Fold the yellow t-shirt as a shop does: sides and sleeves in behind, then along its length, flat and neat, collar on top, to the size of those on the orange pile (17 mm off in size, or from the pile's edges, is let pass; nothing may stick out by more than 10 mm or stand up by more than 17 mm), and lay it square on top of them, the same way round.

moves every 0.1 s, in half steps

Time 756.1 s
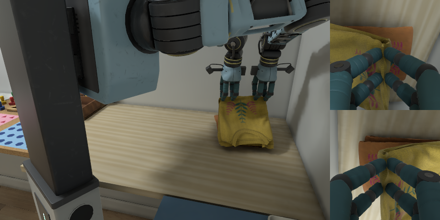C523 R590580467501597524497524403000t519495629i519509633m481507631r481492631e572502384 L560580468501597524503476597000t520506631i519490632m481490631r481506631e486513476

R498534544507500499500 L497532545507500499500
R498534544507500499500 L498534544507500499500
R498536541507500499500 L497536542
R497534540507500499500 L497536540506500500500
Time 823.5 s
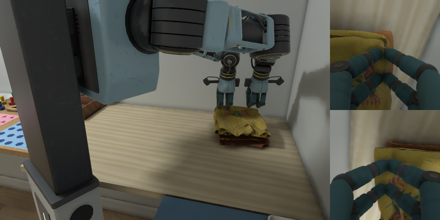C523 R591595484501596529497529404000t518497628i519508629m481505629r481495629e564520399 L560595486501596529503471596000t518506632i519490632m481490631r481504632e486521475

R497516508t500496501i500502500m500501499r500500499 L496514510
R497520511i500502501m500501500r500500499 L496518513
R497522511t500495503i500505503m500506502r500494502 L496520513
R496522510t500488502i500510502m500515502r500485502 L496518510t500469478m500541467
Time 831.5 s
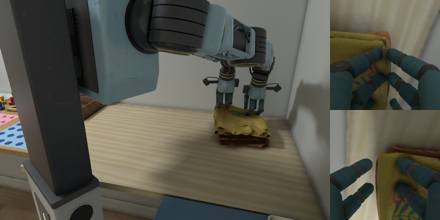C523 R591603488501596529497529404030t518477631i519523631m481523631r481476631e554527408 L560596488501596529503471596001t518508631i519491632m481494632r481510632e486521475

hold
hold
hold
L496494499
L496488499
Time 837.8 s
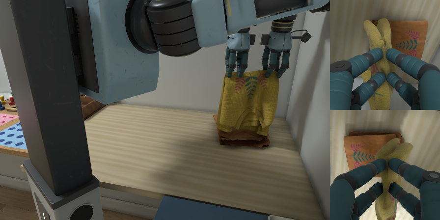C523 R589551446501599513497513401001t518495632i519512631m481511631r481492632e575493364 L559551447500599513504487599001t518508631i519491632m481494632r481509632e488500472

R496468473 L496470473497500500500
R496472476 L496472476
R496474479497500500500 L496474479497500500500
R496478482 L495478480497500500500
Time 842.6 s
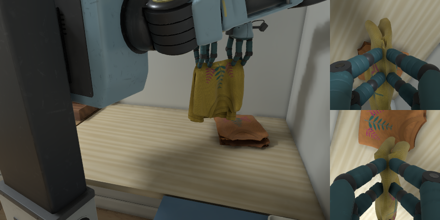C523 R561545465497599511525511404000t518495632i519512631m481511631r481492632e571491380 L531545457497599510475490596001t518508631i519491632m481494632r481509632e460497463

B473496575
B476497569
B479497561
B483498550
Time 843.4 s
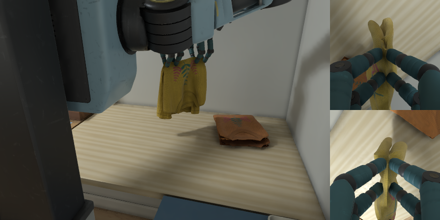C523 R532545478495599510548511413000t519495632i519512631m481511631r481492632e561491401 L506545463495599509452490587001t518508631i519491632m481494632r481509632e432497450

hold
hold
hold
hold
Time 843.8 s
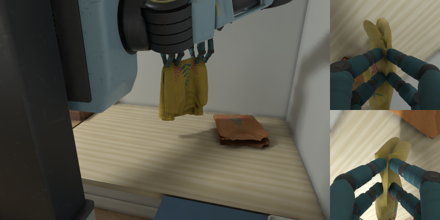C523 R532545478495599510548511413000t519495632i519512631m481511631r481492632e562491400 L506545463495599509453490587001t518508631i519491632m481494632r481509632e432497450

hold
hold
hold
hold
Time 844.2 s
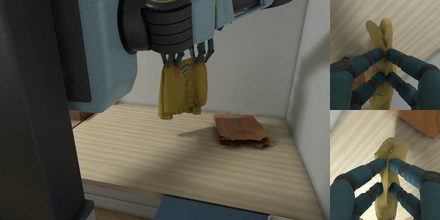C523 R533546478495599510548511413000t519495632i519512631m481511631r481492632e562491400 L506546463495599509453489587001t518508631i519491632m481494632r481509632e432497450

hold
hold
hold
hold
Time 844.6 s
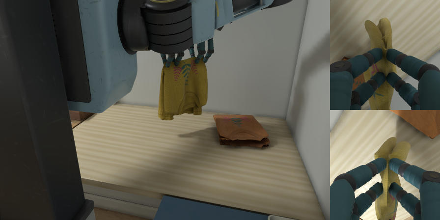C523 R532545478495599510548511413000t519495632i519512631m481511631r481492632e562491400 L506545463495599509453489587001t518508631i519491632m481494632r481509632e432497450

hold
hold
R490498498500506500500 L489500503500506500500
R484500498500512500500 L479500510501512499500
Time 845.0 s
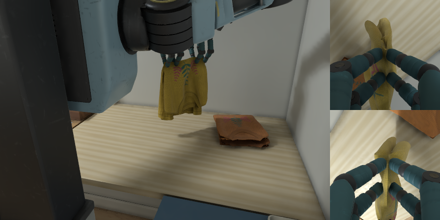C523 R532546478495599510546511412000t519495632i519512631m481511631r481492632e562491400 L505546463495599509454489588001t518508631i519491632m481494632r481509632e432497451

R479500498501516501500 L472502517503516500500
R476502501501518501500 L467502521503518500500
R475502503503522500500 L464502524501522501500
R470502504503526500500 L460502528501524501500
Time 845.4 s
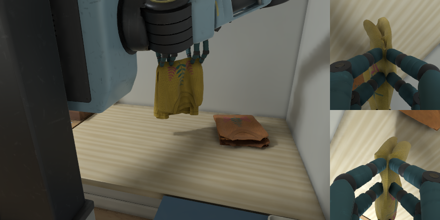C523 R528546478496599511535512407000t519495632i519512631m481511631r481492632e561490401 L500546468496599511465488593001t518508631i519491632m481494632r481509632e427497454

R466504505503528500500 L457504534504528501500
R460504508504530501500 L452506539504530501500
R457506511504532501500 L449508545504532501500
R453506515504534501500 L444508549504534501500
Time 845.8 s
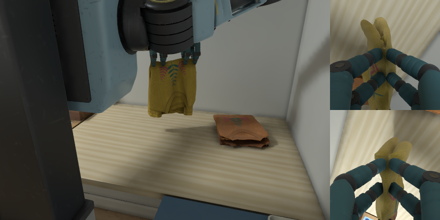C523 R522547480498599514518514403000t518495632i519512631m481511631r481492632e559489404 L492547475498599514482486597001t518508631i519491632m481494632r481509632e418498459

R449508519504532501500 L444508555504534501500
R447510524504532501500 L444510557504532501500
R446512528506532500500 L444510560506530500500
R447512532506530500500 L446512565506530500500
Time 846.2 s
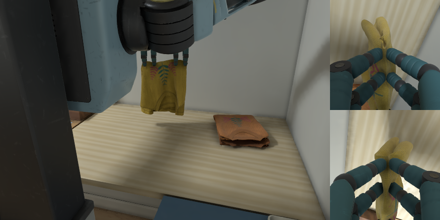C523 R515549484500599516501516401001t518495632i519512631m481511631r481492632e554489410 L485549484500599516499484599001t519508631i519491632m481494632r481509632e409499463

R447512535506528500500 L448512565506528500500
R450512538506526500500 L451512565506526500500
R456512538506522500500e453498541 L456512563506522500500
R460512539506520500500 L461512560506520500500
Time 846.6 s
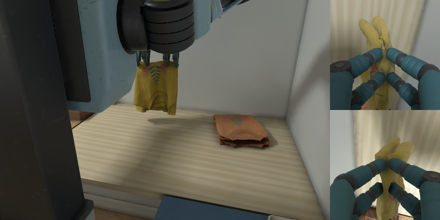C523 R506552492503598519484519403001t518495632i519512631m481511631r481492632e547488417 L476552497503598519516481597001t519508631i519491632m481494632r481509632e401500465

R464510535506516500500 L467512555506516500500
R469510534506514500500 L471510548504514499500
R473508529504512499500 L474508542503510500500
R476506527503510500500 L477508537503510500500
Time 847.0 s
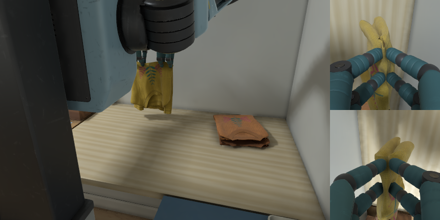C523 R501554498505598521477521405001t518495632i519512631m481511631r481492632e540489422 L472553505505598520524479595001t519508631i519491632m481494632r481509632e397502465

R479506524503508500500 L481508532503508500500
R481504521503506500500 L484506527503506500500
R489504514 L489502517
L493500507503502500500
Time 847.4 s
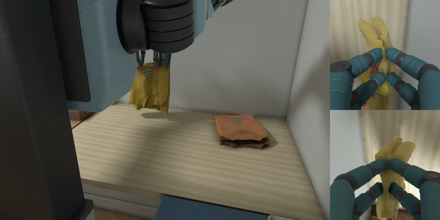C523 R498555502506598521473522406001t518495632i519512631m481511631r481492632e535490426 L469555511506598521527478594000t519508631i519491632m481494632r481509632e397503465

hold
hold
R500498497503502500500 L500498497
R500498497
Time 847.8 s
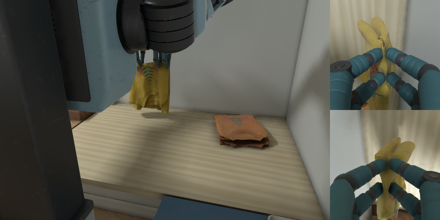C523 R498555503506597522473523407001t518495632i519512631m481511631r481492632e535490426 L469555511506597522528477593000t519508631i519491632m481494632r481509632e396503465

hold
hold
hold
hold
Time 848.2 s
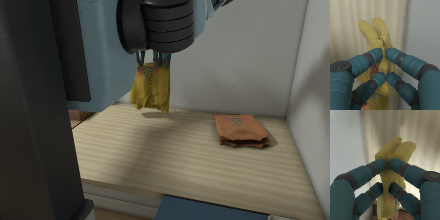C523 R498555503506597522472523407001t518495632i519512631m481511631r481492632e535490426 L469555511506597522528477593000t519508631i519491632m481494632r481509632e396503465

R500498497 L500498497
L503498497
hold
hold
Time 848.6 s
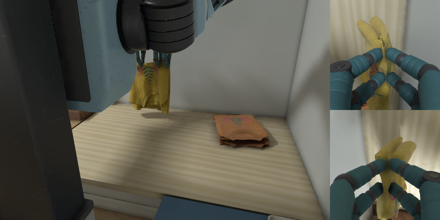C523 R498555503506597522472523407001t518495632i519512631m481511631r481492632e535490426 L469555511506597522528477593000t519508631i519491632m481494632r481509632e397503465

hold
R500498497
hold
hold
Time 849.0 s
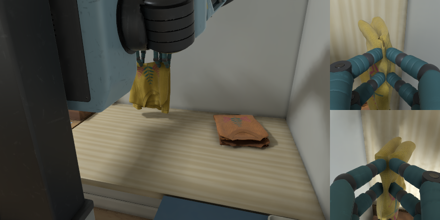C523 R498555503506597522472523407001t518495632i519512631m481511631r481492632e535490426 L469555511506597522528477593000t519508631i519491632m481494632r481509632e397503465

hold
hold
hold
hold
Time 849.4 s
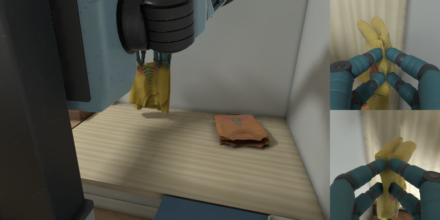C523 R498555503506597522472523407001t518495632i519512631m481511631r481492632e535490426 L469555511506597522528477593000t519508631i519491632m481494632r481509632e397503465

hold
hold
hold
hold
R500500497 L499500499
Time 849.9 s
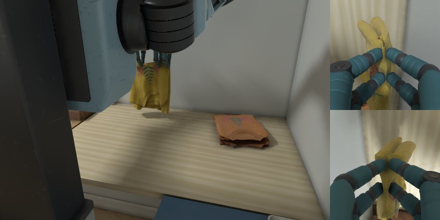C523 R498555503506597522472523407001t518495632i519512631m481511631r481492632e535490426 L469555511506597522528477593000t519508631i519491632m481494632r481509632e397503465

R503502506 L501502507
R505506517 L504506516501500499500
R507508524 L505510523
R507510524501500499500 L507512524
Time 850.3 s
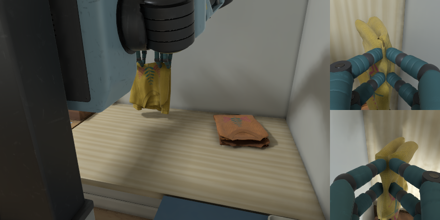C523 R499556505506597522472523407001t518495632i519512631m481511631r481492632e534492427 L470556514507597522528477593000t519508631i519491632m481494632r481509632e399503465

R505512520 L505514523
R505514517 L505514517503500500500
R504516513503500500500 L503516511
R503520509 L501518507
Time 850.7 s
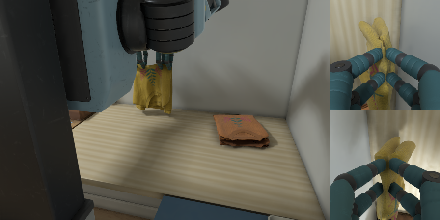C523 R500559509507597523473524407001t518495632i519512631m481511631r481492632e531494428 L471559518506597523528476593000t519508631i519491632m481494632r481509632e402505465

R500524500 L500524500501500499500
R497528491 L499528493
R496532484 L496534484
R495536477 L492536477
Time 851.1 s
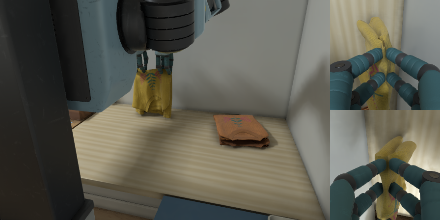C523 R500563509507597523473524407001t518495632i519512631m481511631r481492632e532496429 L471563517507597523527476593000t519508631i519491632m481494632r481509632e401507465

R492536472501502499500 L492536472
R490536467503502500500 L490534467501500499500
R489534460 L489534460503500500500
R488534456503500500500 L486534457504500499500
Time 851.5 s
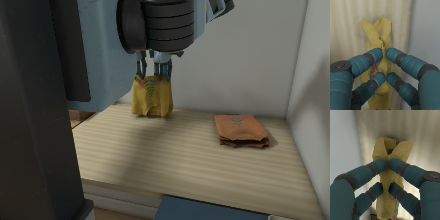C523 R498571503507597524472525407001t518495632i519512631m481511631r481492632e535497427 L469571511507597524527475593000t519508631i519491632m481494632r481509632e397509466

R488534453504500499500 L488534453504500499500
R486536452504500499500 L486536452504500499500
R486538452504500499500 L485538450504500499500
R485538450504500499500e509498494 L485540450
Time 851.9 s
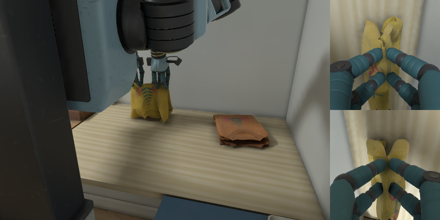C523 R496577495508596527473528408001t518495632i519512631m481511631r481492632e538497426 L467577504508596527527471592000t519508631i519491632m481494632r481509632e391512466

R486540449 L485540450503500500500
R486540449503500500500 L485540450504500499500
R486540449503500500500 L486540449
R486540449504500499500 L486540449504500499500
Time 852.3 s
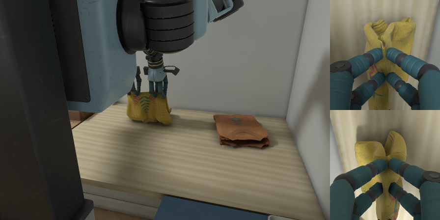C523 R494584487508595529473530409001t518495632i519512631m481511631r481492632e540497425 L465584495509595529527469591000t519508631i519491632m481494632r481509632e387514466

R486540449504500499500 L486540449
R486540449504500499500 L486540449504500499500
R485540450504500499500 L486540452
R486538452504502499500 L486538452504500499500
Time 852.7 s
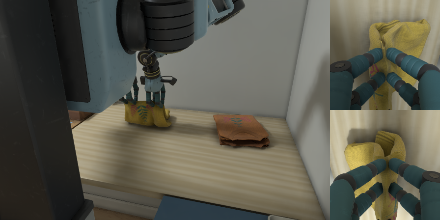C523 R491591478509594532474533409001t518495632i519512631m481511631r481492632e540499425 L462591487510594532526467591000t519508631i519491632m481494632r481509632e384518465

R486536455504502499500 L486538455504500499500
R488536456504500499500 L488536456504500499500
R488534459504500499500e494516506 L488534459504500499500
R489534460506500500500e494516506 L489534460504502499500
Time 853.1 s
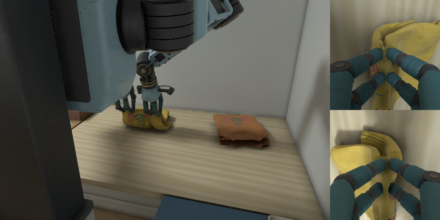C523 R489598471510593534474536410001t518495632i519512631m481511631r481492632e540502425 L460598480510593534526464590000t519508631i519491632m481494632r481509632e382521464

R490530462506500500500e501526501 L490532462506500500500
R490530462504500499500e507538499 L490530465506500500500
R493528467506500497500e507542499 L492528466506500500500
R492526469e501536499 L493524470504500499500
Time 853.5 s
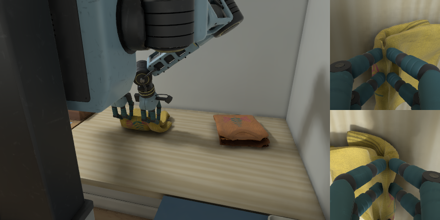C523 R487603466511592537474539411000t518495632i519512631m481511631r481492632e540507425 L458603474511592537526461588000t519508631i519491632m481494632r481509632e382524464

R493524473506500500500e496526501 L492524472504500499500
R492522474506500500500 L492522474504500499500
R492520477 L493520476504500499500
R493518479504500499500 L495518477504500499500e504508499
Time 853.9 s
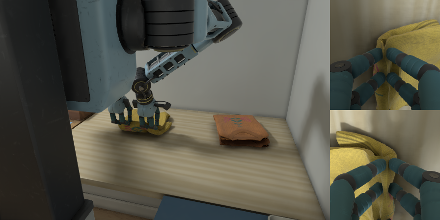C523 R486606462511591539474541412000t518495632i519512631m481510631r481492632e540511426 L457606471511591539526459588000t519508631i519491632m481494632r481509632e382527463

R495518480504502499500 L493518479504500499500
R495516480504502499500 L495516480504500499500
R496516482504500499500 L495516483504500499500
R496514482 L496514484
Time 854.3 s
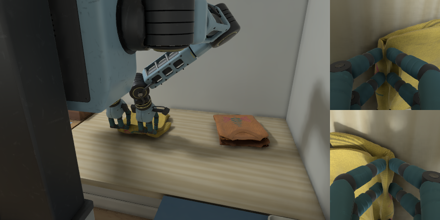C523 R485610459512590542475543413000t518495632i519512631m481510631r481492632e539514426 L456610467512590542525457586000t519508631i519491632m481494632r481509632e382529462

R496510487503500500500 L497510489
hold
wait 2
R501498499
hold
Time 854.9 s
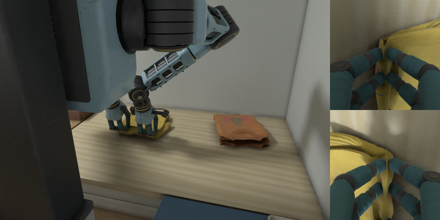C523 R485611458512590542474544414000t518495632i519512631m481510631r481492632e539515426 L456611466512590542525456586000t519508631i519491632m481494632r481509632e383530462

hold
L499500499
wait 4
R499500496
R499502496t501530478i500457467m500458467r500542465 L500500497t499470480i500543464m500542462r500458465
Rt501521486i500466478m500467478r500532477 L499500496t499479487i500534476m500532475r500467477
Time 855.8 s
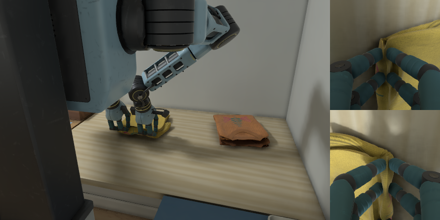C523 R485611458512590542474544414001t518495632i519512631m481510631r481492632e539515426 L456611466512590542525456586000t519508631i519491632m481494632r481509632e382530462

R499500496t501501496i500489494m500490494r500509493 Lt499498496i500510493m500508492r500491493
Rt501486499i500507500m500508500r500490499 Lt499511500i500490499m500488499r500509499
Rt501485500i500511500m500512500r500487499 Lt499513501i500487500m500485500r500513500
Rt500485501i500514501m500513501r500487500 Lt500513501i500485500m500483500r500515501
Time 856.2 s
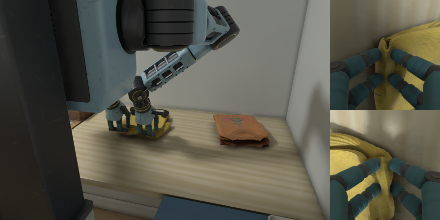C523 R485611457512590542474544414015t519484631i519515630m481516631r481485631e539516426 L456611466512590542525456586015t518517631i519485631m481486631r481515631e382530462

Rt500494500i500507500m500507500r500493500 Lt500505500i500492500m500491500r500508500
Rt500499500i500502500m500502500r500498500 Li500498500m500498500r500502500
Ri500499500m500498500r500501500 Lt500498500
Rt500506499i500491498m500490498r500509498
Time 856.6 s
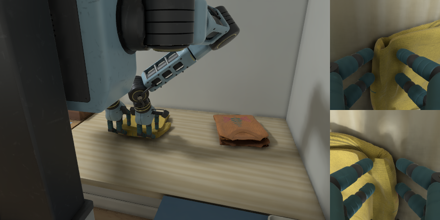C523 R485611457512590542474544414027t519478631i519521631m481521631r481479631e539516426 L456611466512590542525456586027t518521631i519478631m481478631r481522631e382530462

R500498497t500511496i500483494m500483494r500517494 L499498496
R499498496499500499500t500512496i500482493m500482493r500518493 L497498494
R499496493497500500500t500506498i500491497m500491497r500509497 L499498493497500500500
R499494493494500500500t500500501i500500501m500498500r500502500 L499496493496500501500
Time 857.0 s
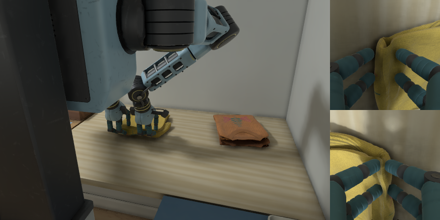C523 R485611457512590541474543413004t519488628i519508627m481510628r481490628e539515426 L456611466512590541525457587026t518521631i519479631m481479631r481521631e382530462

R499492493493500501500t500499501i500503502m500500501r500500501 L499492493494500503500
R499488493491500503500t500498502i500504503m500501502r500499502 L499486493491500503500
R499482493491500503500i500504502m500502501r500499501 L499482493491500503500
R499474496490500504500i500503502m500502501r500499501 L499474496489500503500
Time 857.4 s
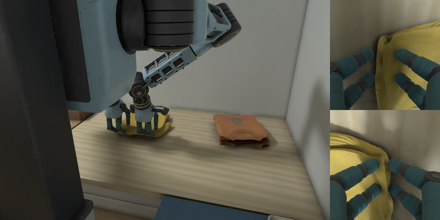C523 R485609456511592537474538411010t519486630i519512629m481512629r481488629e540514426 L456609464511592537526462589026t518521631i519479631m481479631r481521631e382529462

R499468499490500504500e509468497 L499470499489500503500m500501500r500499500
R500468503491500503500t500498500i500503501m500502501r500498501 L499466504491500503500t500496499i500506499m500506499r500494499
R501468507493500501500t500496501i500505501m500505501r500495501 L500466508493500501500t501500500i500500501m500501500r500499500
R503466511493500501500t500495501i500507501m500507501r500493501 L501466513493500501500t500500501i500500501
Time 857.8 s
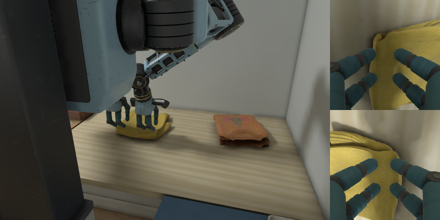C523 R485604456509594532473534410015t519484630i519514630m481514630r481486630e541509425 L455604465510594532527466590022t519519631i519481631m481482631r481519631e380525463

R504462516493500501500 L501462518493500501500t500501500i500499500
R505456523491500503500 L501458521491500503500e497470506
R507452527491500503500 L501452527491500503500
R508450534489500503500 L504450535490500504500
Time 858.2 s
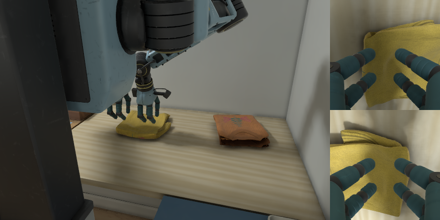C523 R486597460508596528473529408023t519480631i519519631m481519631r481481631e543504424 L456597469509596528527471592023t519520631i519480631m481480631r481520631e379521464

R510452538489500503500 L505452542489500503500
R511454548489500503500 L509454550489500503500
R514456554489500503500 L509456555489500503500
R516458562489500503500 L511458562490500504500
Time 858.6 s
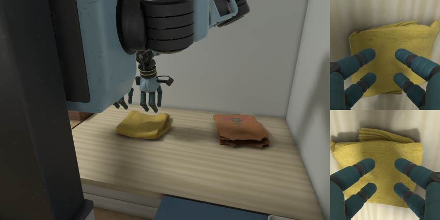C523 R488588469506598520472521406023t519480631i519520631m481520631r481480631e544500423 L457588478506598520528479594023t519520631i519480631m481480631r481520631e379516465

R518460567490500504500 L513460568490500504500
R519466568490500504500 L515466569491500503500
R519470568491500503500 L516470568491500503500
R518476564493500501500 L515476564493500501500
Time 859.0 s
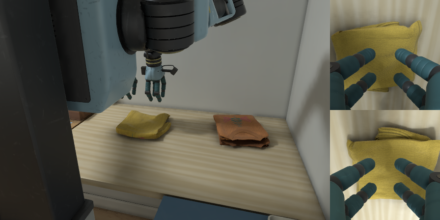C523 R491582481504599513472514405023t519480631i519520631m481520631r481480631e542500424 L460583490504599514528486595023t519520631i519480631m481480631r481520631e384514465

R516482560493500501500 L515482561493500501500
R514488554494500503500 L512488555493500501500
R512492547496500501500 L511492548
R511494540497500500500 L509494541496500501500
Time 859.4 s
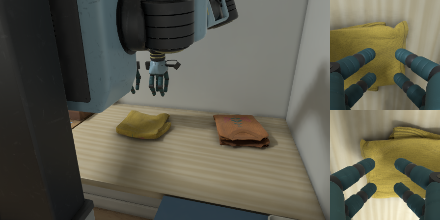C523 R494581490503600509472510404023t519480631i519520631m481520631r481480631e538502427 L463581500503600509528490595023t519520631i519480631m481480631r481520631e390514466

R510496533497500500500 L508494534
R507498521 L505496520
hold
hold
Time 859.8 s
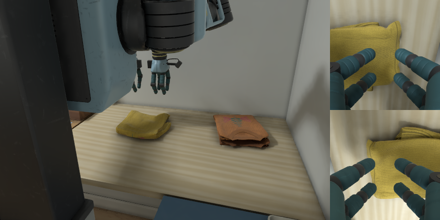C523 R495580494502600508472508404023t519480631i519520631m481520631r481480631e535504428 L464580504503600508528491595023t519520631i519480631m481480631r481520631e394514466

hold
hold
hold
R499502499 L499504499
R499514499e494512503 L499514499e506512500
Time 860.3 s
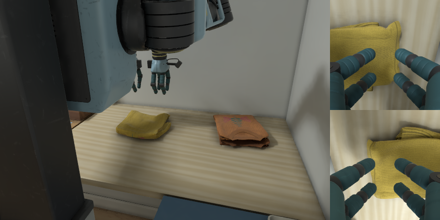C523 R495580494503600508472509404023t519480631i519520631m481520631r481480631e535504428 L464580504503600509528491595023t519520631i519480631m481480631r481520631e394514466

R500530497e494526503 L500530497e506526500
R500548497e496544501 L500548497e506544500
R500560497e496558501 L501560499e507558499
R499556499e497558503 L499558499e506558500
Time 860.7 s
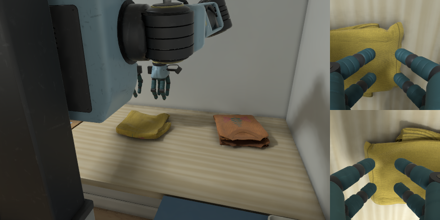C523 R495588494503600508472509404023t519480631i519520631m481520631r481480631e535510428 L464588504503600509528491595023t519520631i519480631m481480631r481520631e394521466

R499548499e497552503 L499548499e506550500
R500540497e499544501 L497540497e503542500
R499536496e499540501 L499534496e504540501
R500540497e497544500 L500538497e506544500
